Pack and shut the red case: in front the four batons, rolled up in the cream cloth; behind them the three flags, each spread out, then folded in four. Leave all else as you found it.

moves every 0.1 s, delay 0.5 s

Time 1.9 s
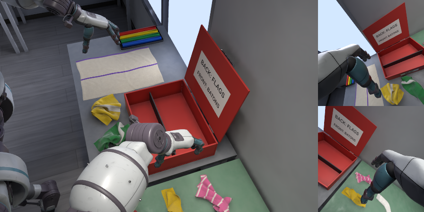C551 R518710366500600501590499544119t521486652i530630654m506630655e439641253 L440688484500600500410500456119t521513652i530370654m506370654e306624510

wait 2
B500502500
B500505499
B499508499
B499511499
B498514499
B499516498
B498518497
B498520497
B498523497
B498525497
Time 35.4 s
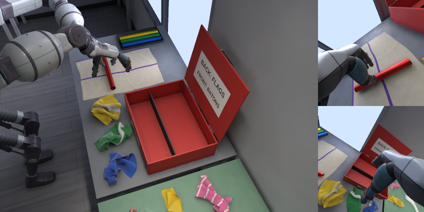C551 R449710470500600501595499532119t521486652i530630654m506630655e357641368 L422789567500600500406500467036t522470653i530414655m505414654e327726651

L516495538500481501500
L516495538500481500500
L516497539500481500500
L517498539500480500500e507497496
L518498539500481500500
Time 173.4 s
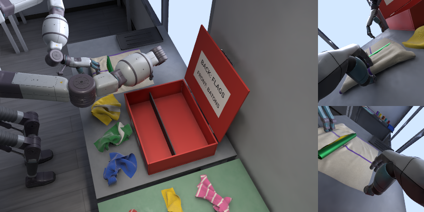C551 R485794551500600501468499595070t521513653i530603655m506603655e417725452 L397804556532594511411533469035t522468653i530413654m506413654e340712644

L500503500t500497499i500503499m500502499
Lt501489497i500507498m500505498
L500502500500500500500t500502501i500500501m500501500
Lt500502501i500499501m500500501
Lt500495499i500504499m500502499
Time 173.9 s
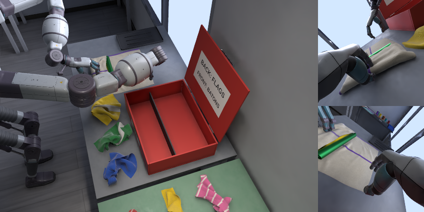C551 R485794551500600501468499595070t521513653i530603655m506603655e417725452 L398803556532594511411534469029t522464653i530416654m506415654e340712644

Lt501487497i500509498m500506499
Lt501485496i500510497m500507498
Li500510498
Lm500506498
Lt501491498i500507499m500504499
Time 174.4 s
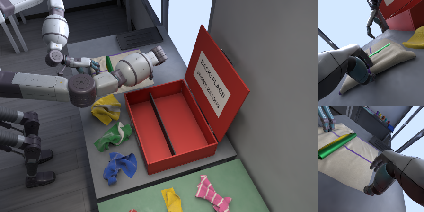C551 R485794551500600501468499595070t521513653i530603655m506603655e417725452 L398804556533594511411535469030t522465653i530415655m506414655e340712644

Lt500496499i500504499m500503499
Lt500495499
Lt501493499i500505499m500504499
Lt501492498i500506499
Lt500501500i500500501m500501500
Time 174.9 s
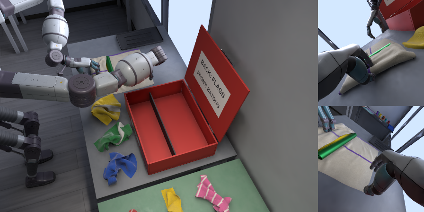C551 R485794551500600501468499595070t521513653i530603655m506603655e417725452 L398804556533594511411535469027t522463653i530416654m506415654e340712644

Lt500494499i500504499m500503499
Lt501488497i500508498m500505499
Lt501485496i500510497m500506498
hold
hold
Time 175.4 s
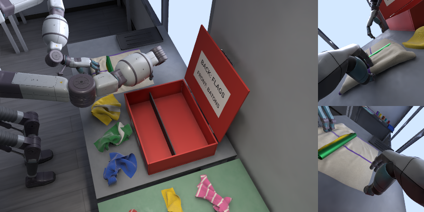C551 R485794551500600501468499595070t521513653i530603655m506603655e417725452 L398804556533594511411535469027t522463653i530416654m506415654e340712644

hold
L500500500
L500498501e501495500
L501496501
L501495501t501488497i500508498
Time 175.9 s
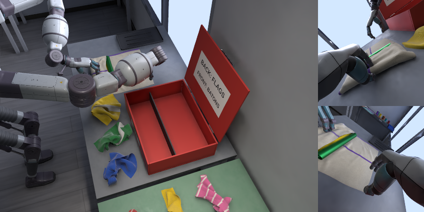C551 R485794551500600501468499595070t521513653i530603655m506603655e417725452 L398804556533594511411534469027t521463653i530416654m506415654e340712644

L503493501t501494499i500505500m500502500
L504493502t500502501i500500501
L506491502500500501500t500503502i500499501m500500501
L506491502499500502500t500500501i500501499m500502500
L508491502499500502500t500497499i500503499m500503500e498487502
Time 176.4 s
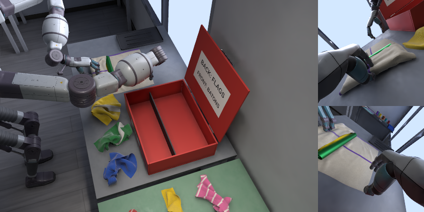C551 R485794551500600501468499595070t521513653i530603655m506603655e417726452 L398802556533594511411534469019t522458651i530419653m506418653e340710644

L508492502499500502500t499506501i500498501m500500501
L506494502i500500502m500502501
Lt500500501i500498501m501500500
Lt500502501m500501500
R500500500 Lt500503500i499500500
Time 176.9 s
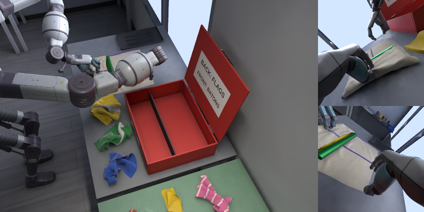C551 R485794551500600501468499595070t521513653i530603655m506603655e417726452 L400798557531595510411532469013t522455652i530422653m506420654e339707645

L501500500499500504500t500508500i500497500m499496500
L501499501497500510500t500510500i500494500m500493500
L502498501496500513500t500511500i500490500m500490500e495483504
L502498501495500514500t500509500i500491500m500491500
L502499501495500514500
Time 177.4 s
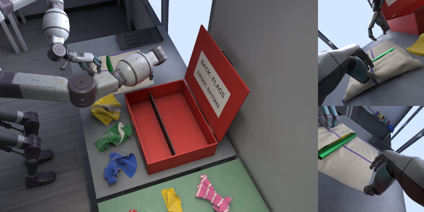C551 R485794551500600501468499595070t521513653i530603655m506603655e417725452 L402797558530595510410531469017t521459653i530421654m506422654e338705645

L502499501495500513500t501500500i500501500m500501500
L501500500t500502500i500499500m500499500
L498504499499500501500t500505500i500495500m500495500e501499499
L497506499501500497500t500506500
L496507498502500496500t500501500i500499500m500499500
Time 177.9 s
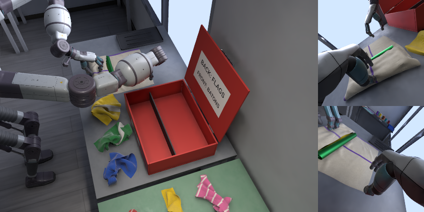C551 R485794551500600501468499595070t521513653i530603655m506603655e417725452 L402797558512599504406513468042t521473653i530411655m506410654e336699647

L494507498503500493500t500501500i500499500m500499500
L492507497503500490500i500501500m500501500
L491506497503500490500
L491506497503500493500t500499500
L494505497502500496500t500497500i500502500
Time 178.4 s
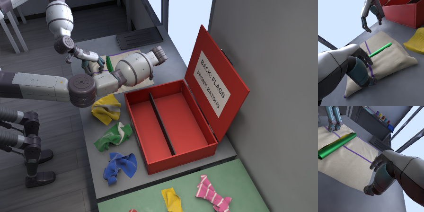C551 R485794551500600501468499595070t521513653i530603655m506603655e417725452 L401798558506600502406506467052t521478653i530406655m506406654e336698647

L496505498501500498500t500499500i500501500
L498504499500500499500e502501499
L497503500t500500501i500501500m500501500
L498503500t500499500
L498504500t501494499i500504499m500502499
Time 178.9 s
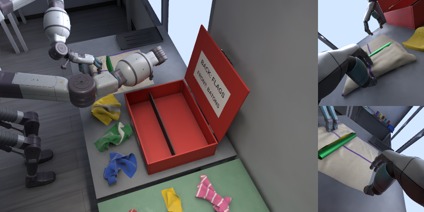C551 R485794551500600501468499595070t521513653i530603655m506603655e417725452 L398801556519598507407520468050t521478653i530407655m506407654e338706646

L499504499t500499500i500501500m500501500
L499504499
L499503500500500501500t500501500m500499500
L499503500499500502500t500494499i500503500m500501500
L499503500499500503500t500499500i500501500m500502500
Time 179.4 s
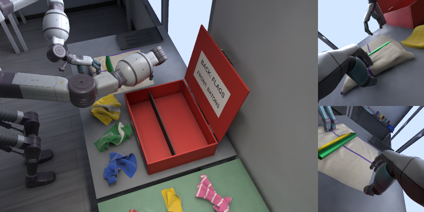C551 R485794551500600501468499595070t521513653i530603655m506603655e417725452 L397803556520598507408522468047t521476653i530409655m506408654e338707645

L499503500499500503500t500496500i500503500m500501501
L500503500499500503500t500502500i500501500
L500504500499500503500t500501500
L500504500499500503500t500495499i500504499m500502499
L499504500499500503500t501488498i500508499m500504499
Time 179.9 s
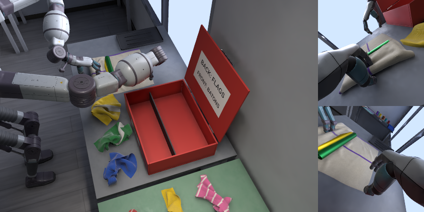C551 R485794551500600501468499595070t521513653i530603655m506603655e417725452 L396804556519598506407520468042t522472653i530410655m506409654e338707646

Lt501484497i500511498m500506499
Lt500505501i500499501m500500501
Lt499508502m500500501
Lt499509502
Lt500504501
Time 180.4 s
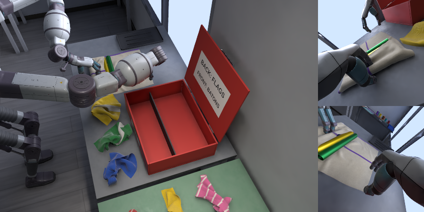C551 R485794551500600501468499595070t521513653i530603655m506603655e417726452 L396805556515599505407516468038t522470652i530412654m506410654e338707646

Lt500501500
Lt500497500i500501500
L501501500t500494500i500505500m500505500
Lt500496499i500503499m500502499
L501501500t501492498i500506499m500504499
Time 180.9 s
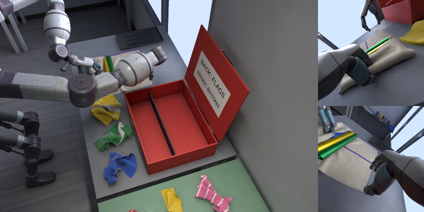C551 R485794551500600501468499595070t521513653i530603655m506603655e417725452 L396805556514599505407514467041t521473654i530412655m506411655e338707646

Lt500497500i500504500m500503500
Lt500497500i500505500m500504500
L500500500t500502500i500506500m500505500
Li500503500m500506500
Lt500496499i500504499m500501499
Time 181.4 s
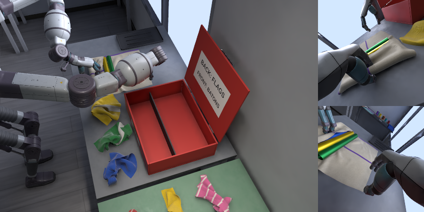C551 R485794551500600501468499595070t521513653i530603655m506603655e417725452 L396805556514599505407514467033t521468653i530415655m506414654e338707646

Lt501488498i500507498m500502499
Lt501482496i500510497m500504498
Lt501481496i500512497
hold
hold
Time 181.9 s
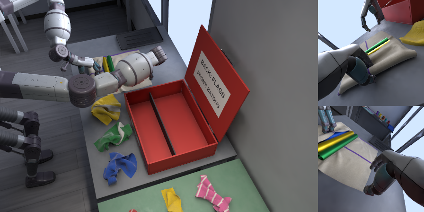C551 R485794551500600501468499595070t521513653i530603655m506603655e417725452 L396805556514599505407514467032t521470653i530418655m506417655e338707646

Lm501506498
hold
hold
hold
L500499500e501495500
L501497500
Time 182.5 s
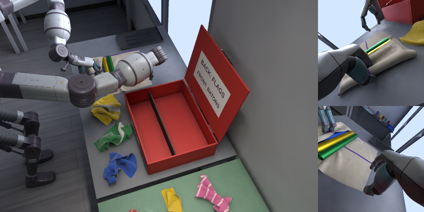C551 R485794551500600501468499595070t521513653i530603655m506603655e417725452 L396805556513599505407514467031t521468653i530417655m505416654e338707646

L501493500
L502491501t501481495
L503488501
L504487502
L506485502e497487503
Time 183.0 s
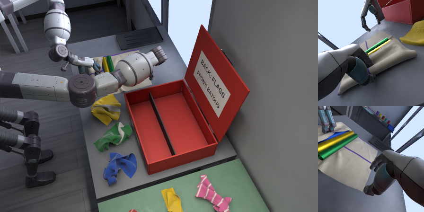C551 R485794551500600501468499595070t521513653i530603655m506603655e417725452 L396805556514599505407514467031t521468653i530418655m506416654e338706646

L509485503e498487501
L512485504500500501500e498485501
L514486505499500502500e497485501
L516488506499500502500
L517491506499500502500
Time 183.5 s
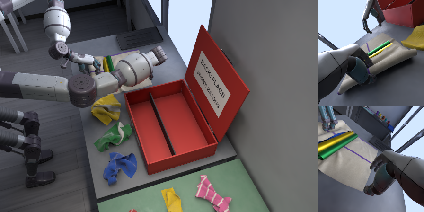C551 R485794551500600501468499595070t521513653i530603655m506603655e417725452 L398799556513599505407514467031t521468653i530417655m506416654e337702647

L519494506499500503500
L520496507
L519499507499500502500e502494497
L519501507499500502500
L518503506499500502500
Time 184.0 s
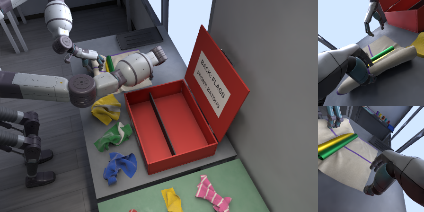C551 R485794551500600501468499595070t521513653i530603655m506603655e417726452 L405793559511599504406511467031t521468653i530417655m506416654e336696647

L517505506499500502500
L516505505499500502500
L514505505499500502500
L512505504499500502500e504497497
L510505504500500502500e504498497
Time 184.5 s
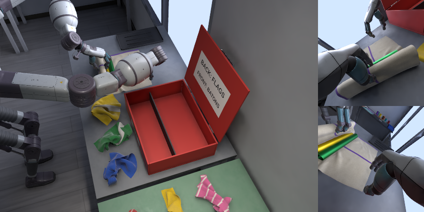C551 R485794551500600501468499595070t521513653i530603655m506603655e417725452 L414793562506600502406507467031t521468653i530417655m506416654e337694646

Le503498498
hold
L499501500
L501498500
hold
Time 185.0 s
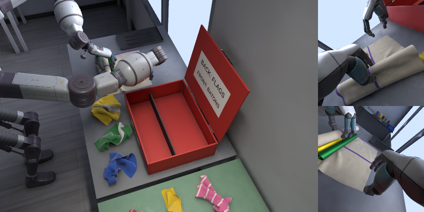C551 R485794551500600501468499595070t521513653i530603655m506603655e417726452 L421796564502600501406502467031t521468653i530417655m506416654e338694645

hold
hold
hold
hold
hold
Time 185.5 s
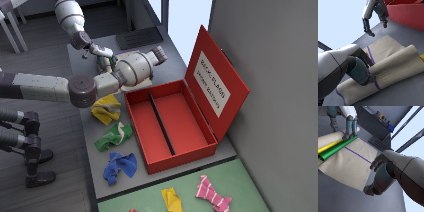C551 R485794551500600501468499595070t521513653i530603655m506603655e418726452 L421796564502600501406502467031t521468653i530417655m506416654e339694644

hold
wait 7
L500496500501500496500
L499492500503500491500
L498490500504500487500
L499490500505500486500
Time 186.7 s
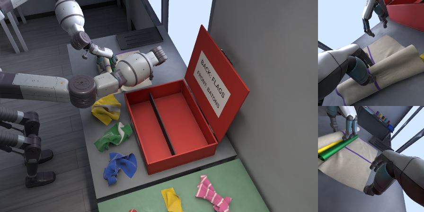C551 R485794551500600501468499595070t521513653i530603655m506603655e418726452 L421796564502600501406502467031t521468653i530417655m506416654e339694644

L501492500505500486500e500507501
L502493500505500486500e502507499
L503493501505500487500e502507499
L503494501504500488500e502508499
L503496501504500488500e503511498
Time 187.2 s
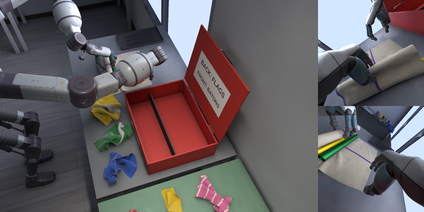C551 R485794551500600501468499595070t521513653i530603655m506603655e418726452 L422792565517598506407518468031t521468653i530417655m506416654e337696646

L503498501504500488500e503511499
L501500500503500492500
L501500500
hold
hold
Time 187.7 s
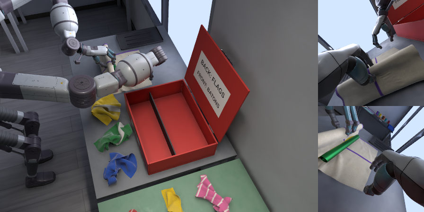C551 R485794551500600501468499595070t521513653i530603655m506603655e418726452 L424788565538591513414541470031t521468653i530417655m506416654e338700646

hold
hold
hold
hold
hold
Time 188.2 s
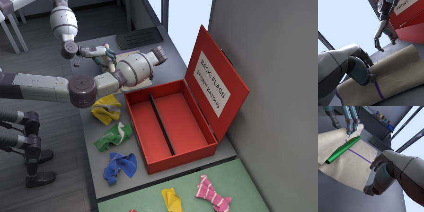C551 R485794551500600501468499595070t521513653i530603655m506603655e418726452 L425788566545588515417547471031t521468653i530417655m506416654e339702645

L499502500498500506500
L498504500496500511500
L497505500495500515500e497486501
L496508499495500516500e499485500
L498508499494500517500e500487498
L498510499494500517500e500490499
L500508500494500515500e500490499
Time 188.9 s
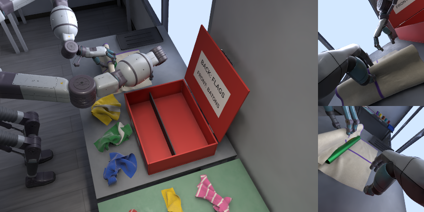C551 R485794551500600501468499595070t521513653i530603655m506603655e418726452 L424789565538591513414541470031t521468653i530417655m506416654e338701646

L499511500495500513500e502493498
L501508500497500510500
L501508500498500508500
L501504500498500505500
L500503501
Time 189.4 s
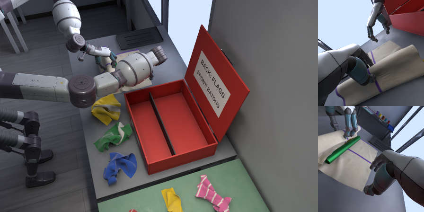C551 R485794551500600501468499595070t521513653i530603655m506603655e418726452 L422794565512599504406512467031t521468653i530417655m506416654e338695645

L500502501
hold
hold
hold
hold
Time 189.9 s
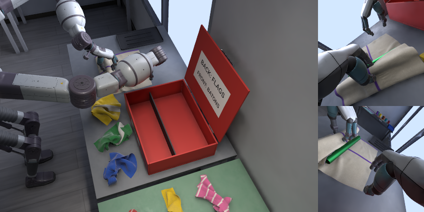C551 R485794551500600501468499595070t521513653i530603655m506603655e418726451 L422797564500600500406500467031t521468653i530417655m506416654e339694644

Lt501486497i499509497m500504499
Lt501494499i500502499m500501500
Lt500501500i500497499m500498500
Lt500502500i500497500m500498500
Lt500502500i500497500m500498500
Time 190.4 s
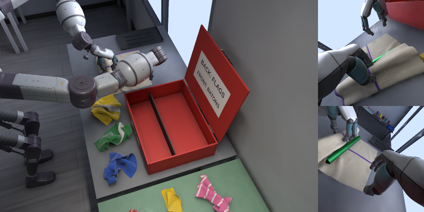C551 R485794551500600501468499595070t521513653i530603655m506603655e418726452 L422798564500600500406500467031t521468653i530417655m506416654e339694644

hold
Lt500504500i500497500m500496500
Lm500497500
Li500498500
L500499500t501500500
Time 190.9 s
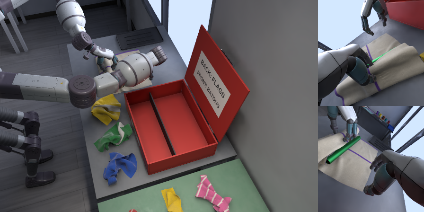C551 R485794551500600501468499595070t521513653i530603655m506603655e418726452 L422798565500600500406500467035t521470653i530414655m506414654e339695644

L500492500t501501500i500499500m500499500
L500484500t500501500
L500476500t500503500i500497500m500497500e495483502
L500474500500501500500t500501500i500499500m500499500
L505475506500507500500t500504500i500496500m500496500
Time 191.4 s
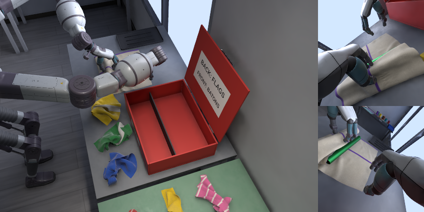C551 R485794551500600501468499595070t521513653i530603655m506603655e418726452 L422798565500600500406500467042t521473653i530411655m506411655e339694644

L510481513500514500500t500507500i500494500m500494500
L516487520500518500500i500493500m500494500e481489511
L518492522500519500500i500496500
L520495524500519500500
L519498524499519500500
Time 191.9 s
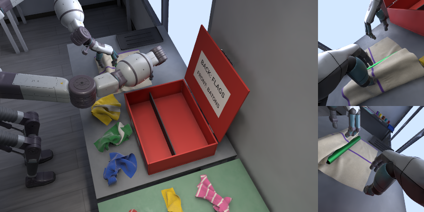C551 R485794551500600501468499595070t521513653i530603655m506603655e418726452 L422787565500600500405500470047t521476653i530408655m506408655e336688645

L519499524499518500500
L520499524499518500500
L520501523500519500500e496507504
L520502523499519500500
L519504523499519500500
